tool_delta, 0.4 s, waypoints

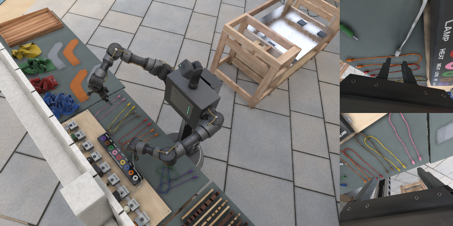R -324 1500 1117, 30 94 17, -49 0 87, 110. L -114 1686 814, -6 89 45, -99 0 -12, 30. Base. Camera 1745, 8 83 56, 100 -9 0

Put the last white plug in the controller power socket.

R500500500 L501502507504502507497
